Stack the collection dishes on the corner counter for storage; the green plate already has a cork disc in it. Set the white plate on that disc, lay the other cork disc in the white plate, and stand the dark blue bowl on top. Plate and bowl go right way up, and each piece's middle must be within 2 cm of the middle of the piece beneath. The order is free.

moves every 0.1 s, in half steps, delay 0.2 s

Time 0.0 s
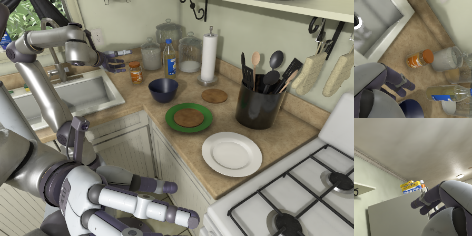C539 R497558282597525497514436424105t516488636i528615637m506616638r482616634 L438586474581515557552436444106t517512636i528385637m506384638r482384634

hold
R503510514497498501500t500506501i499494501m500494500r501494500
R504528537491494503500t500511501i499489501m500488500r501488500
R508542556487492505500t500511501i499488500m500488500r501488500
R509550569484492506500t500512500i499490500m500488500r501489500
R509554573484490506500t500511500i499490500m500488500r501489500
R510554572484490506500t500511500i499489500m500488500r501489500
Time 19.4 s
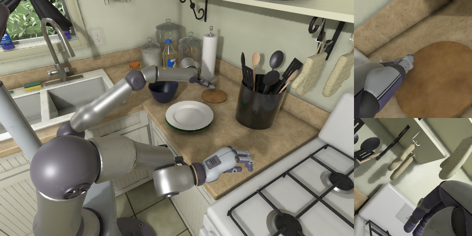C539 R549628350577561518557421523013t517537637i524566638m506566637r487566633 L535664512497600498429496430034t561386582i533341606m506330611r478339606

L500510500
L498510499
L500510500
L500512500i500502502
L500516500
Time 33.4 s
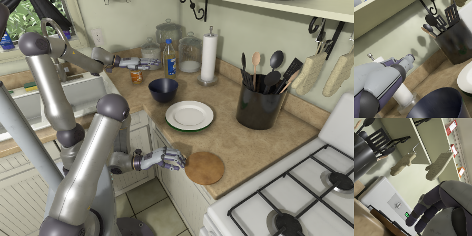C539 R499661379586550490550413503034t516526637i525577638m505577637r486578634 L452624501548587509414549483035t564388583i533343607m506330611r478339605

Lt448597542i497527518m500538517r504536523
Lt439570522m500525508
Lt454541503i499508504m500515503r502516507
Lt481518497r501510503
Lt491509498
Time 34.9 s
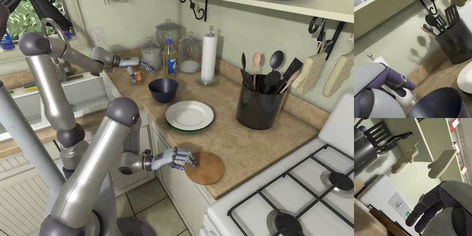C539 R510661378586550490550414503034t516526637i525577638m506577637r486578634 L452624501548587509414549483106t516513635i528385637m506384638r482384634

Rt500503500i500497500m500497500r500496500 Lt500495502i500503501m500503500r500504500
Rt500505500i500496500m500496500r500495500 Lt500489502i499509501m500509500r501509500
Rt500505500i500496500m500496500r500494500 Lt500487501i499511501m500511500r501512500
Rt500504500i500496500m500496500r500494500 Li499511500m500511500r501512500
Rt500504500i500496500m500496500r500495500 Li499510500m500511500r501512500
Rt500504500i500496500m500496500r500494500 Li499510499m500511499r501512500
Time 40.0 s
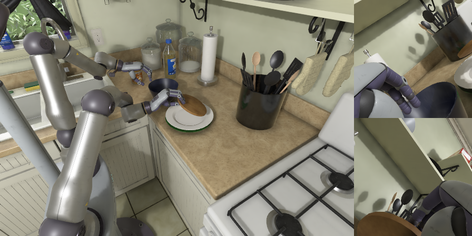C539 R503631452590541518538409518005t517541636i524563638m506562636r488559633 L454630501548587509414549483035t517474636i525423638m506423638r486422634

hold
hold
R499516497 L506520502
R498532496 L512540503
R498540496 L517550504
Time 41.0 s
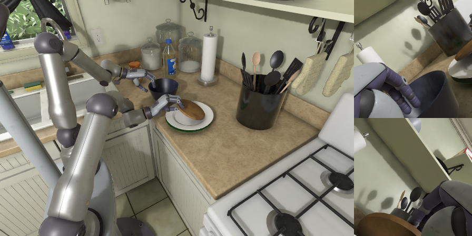C539 R501642453589541519538409519005t517540636i523563638m506561637r488559633 L458643502548587509414549483035t517474636i525423638m505423638r486422634

R497512498499500504500 L504508501
hold
R500500500 L500500500
hold
R500500500499500502500t500511496i500493497m500499499 Lt500499500i500502500m500502500r500503500
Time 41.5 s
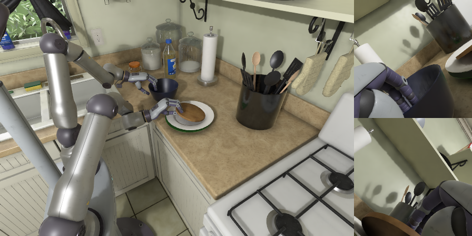C539 R500646452588544519541411520005t517539637i523562637m505561637r488558633 L459646502548587510414549483035t517474636i525423638m506423638r486422634

R500502500497500512500t500504499i500498499m500499500r500499500 Lt500497500i500504500m500504500r500505500
R500504500494502523500t500499500i500501500m500501500r500501500 Lm500504500r500505500
R500506500494502527500t500499500i500502500m500502500r500502500 Lt500497500i500504500m500504500r500505500
R497510501494500527500t500499499i500502500m500503500r500503500 Lt500497500i500504500m500504500r500505500
R497510501495498525500t500499499i500502500m500503500r500503500 Li500504500m500504500r500505500
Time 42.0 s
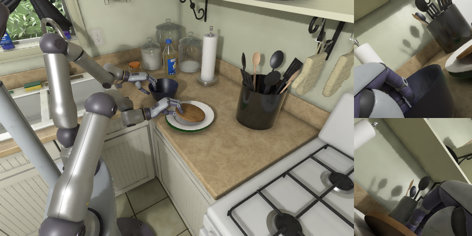C539 R500647452581557516553418522009t517537637i524563637m505562636r487559633 L459646502548587510414549483028t517471636i524427638m505427637r486428634

R496510499496498524500t500495499i501506500m500506500r499507500 Lt499497500i500504500m500504500r500505500
R492506497498500513500i501507500m500507501r499510500 Li500504500m500504500r500505500
R486500496t500496500i501506500m500505501 Lt500497500i500504500m500504500r500505500
R481496497t500499501i500501501 Lt500497500i500504500m500504500r500505500
R481492497t500500501 Lt500496500i500504500m500504500r500505500
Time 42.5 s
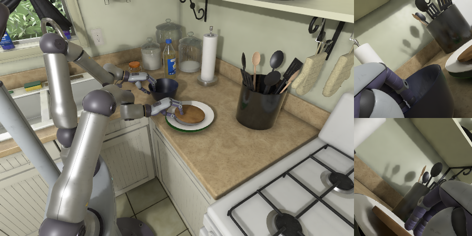C539 R498650451571569515565428525023t516531636i524571637m506570637r487570633 L459646502548587510414549483018t516468636i524433638m505433637r487436634

R481490497 Lt500496500i500504500m500504500r500505500
R479490495t500501500 Lt500496500i500504500m500504500r500505500
R471486493 Lt500501500i500504500m500504500r500501500
R463478490 Li500504500m500504500
R457468481 Li500504500m500504500
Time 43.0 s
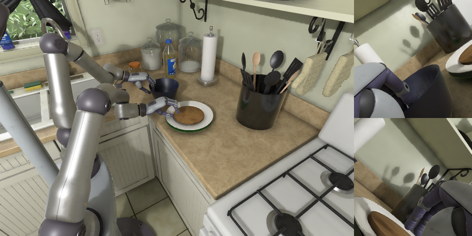C539 R491647450571569515565428525022t516531637i524571638m505571637r486571633 L459646502548587510414549483008t517464637i523439638m505440638r488442634

R464462468 Lt500496500i500501500m500500499r500501500
R498466446 Lt501489498i500504498m500501499r500502499
R533476426501500498500 L501496498t502482495i499507496m500503498r500503499
R555482419502500497500 L502480497t501484495i499508497
R559484416501500496500 L506460492500502500500i499510496m500503499r500503499
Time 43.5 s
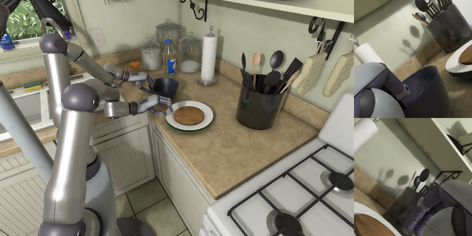C539 R488639438572568516564427524022t516532637i524571638m505571637r486571633 L459646502548587509414549483001t517461636i523442637m505443636r488442634

R561488416 L515446481500506500500m500503499
R559488419499500497500 L523442472500510500500t501486495r500503499
R562486419501500496500 L532446464501512498500t501485495m500503499
R561486420 L536456457501514498500
R559488419502502497500 L532468459500514500500
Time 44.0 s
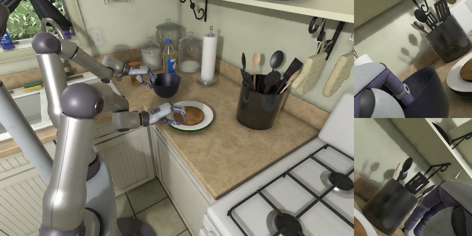C539 R504635416574565517561425525022t516532637i524571638m506571637r486571633 L464633496548587506413548489000t517460636i523442637m506444637r488443634

R558488421 L523478470498510499500
R559486419501500496500 L513486485
R559486419
R558488421502500497500
R556488424502500497500
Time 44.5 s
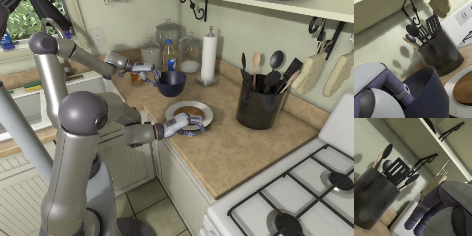C539 R521631394576563518559423524022t516532637i524571638m506571637r486571633 L470628489549587503413549495000t517460636i523442637m506444637r488443634

R547490437
R535492451
R526494465499500497500
R521494473
R512496486
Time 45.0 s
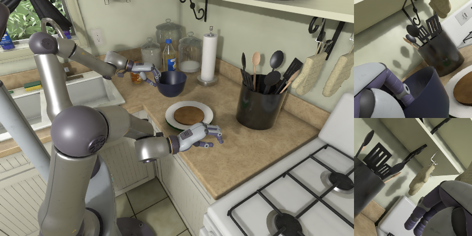C539 R533628377577561518557421524022t516532637i524571638m506571637r486571633 L470628489549587502413549495000t517460636i523442637m506444637r488443634

R503498495
L500500500
hold
L503500495500502500500t500485495m500503498
L517500475502510501500
L534500453502518501500
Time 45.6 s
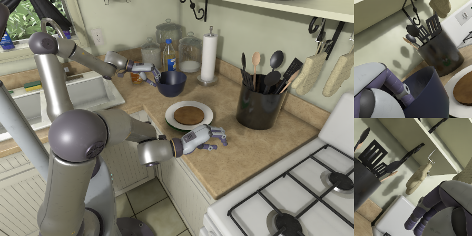C539 R534628376577561518557421523022t516532637i524571638m506571637r486571633 L470628489549587502413549496000t517460636i523442637m505444637r488443634

L547500433499526502500
L555500421499530502500
L555502421499530502500
L555506421499528502500
L550514430500518500500
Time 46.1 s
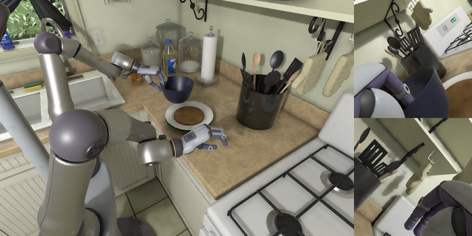C539 R534628376577561518557421523022t516532637i524571638m506571637r486571633 L481628473546588493413547514000t517460636i523442637m506444636r488443634

L542524437500510500500
L528526459
L516522477
L507518490
L504516493
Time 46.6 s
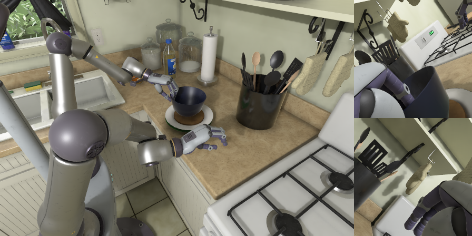C539 R534628376577561518557421523022t516532637i524571638m505571637r486571633 L492634456544589487415546525000t517460636i523442637m505444636r488443634

L502514497
L501514496
hold
L500502500
hold
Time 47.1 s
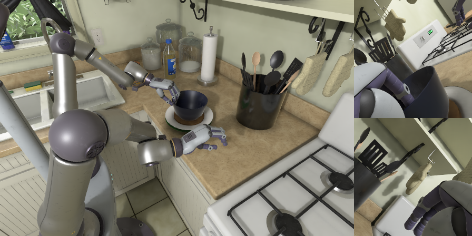C539 R534628376577561518557421523022t516532637i524571638m505571637r486571633 L493638455544589487415546524000t517460636i523442637m505444636r488443634

hold
Rt500498500i500502500m500503501r500502500 L500500500t499489497i499507498
Rt500493500i501508500m500508501r499508500 Lt500496499i500502499m500501500r500501500
Rt500489500i501511500m500511500r499511500 Lt500501500i500499500m500499500r500499500
Li500499500m500498500r500498500
Lt500502500i500498500m500498500r500497500
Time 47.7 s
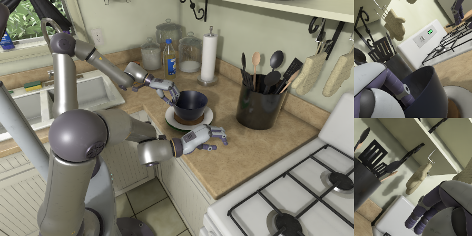C539 R534628376577561518557421523040t516523637i525580638m506580638r486580633 L493638455544589487415546524003t517462637i523441638m506443637r488443634

Lt500502500i500498500m500497500r500497500
Lt500506500i501493500m500492501r499493500
Lt500510500i501487500m500485501r499486500
Lt500514500i502483500m500485500r498482500
Lt500510500m500487500
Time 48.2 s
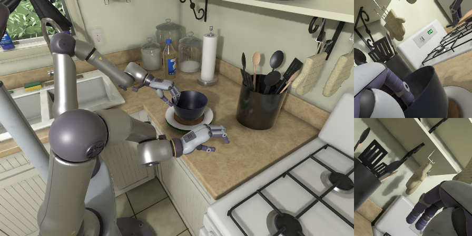C539 R534628376577561518557421523045t516521637i525582638m505582638r485583633 L493638455544589487415546524018t517468637i524433638m506434637r487434634

Lt500504500m500492500r499493500
Lr500497500
hold
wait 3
L500496500
L492478502
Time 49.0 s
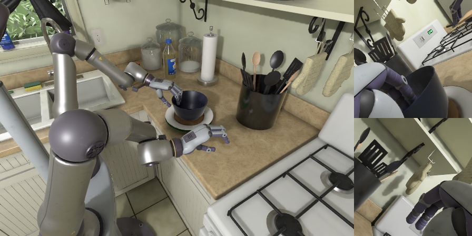C539 R534628376577561518557421523045t516521637i525582638m505582638r485583633 L493638455544589487415546524039t517476637i525421638m506420638r486420634

L482454505
L472436510499500497500
L462430513498500496500
L452436514497500493500
L449448514497500491500
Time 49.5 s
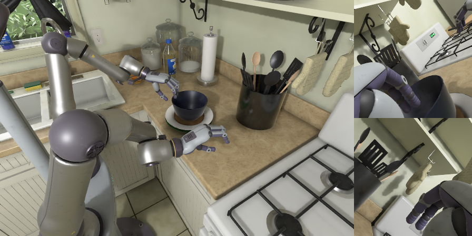C539 R534628376577561518557421523045t516521637i525582638m506582638r485583633 L486623457546588487416548524039t517476637i525421638m506420638r486420634

L456462511496500492500
L467474509499502494500
L482486505499502497500
hold
hold
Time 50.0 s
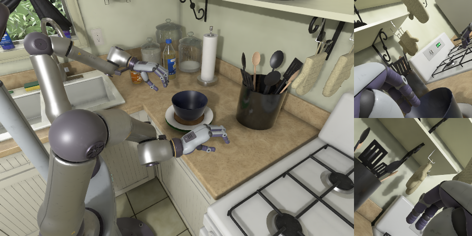C539 R534628376577561518557421523045t516521637i525582638m506582638r485583633 L477615460551585485419553524039t517476637i525421638m506420638r486420634

hold
hold
hold
hold
hold
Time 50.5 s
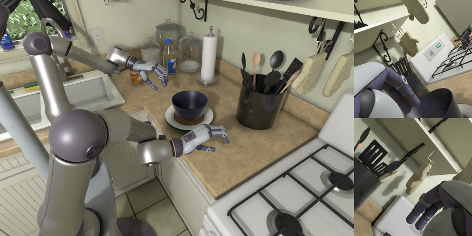C539 R534628376577561518557421523045t516521637i525582638m506582638r485583633 L477615460551585485419553524039t517476637i525421638m506420638r486420634

hold
hold
hold
hold
hold
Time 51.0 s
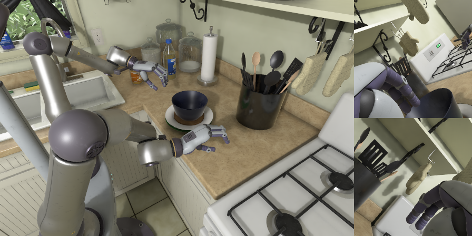C539 R534628376577561518557421523045t516521637i525582638m506582638r485583633 L477615460551585485419553524039t517476637i525421638m506420638r486420634

done
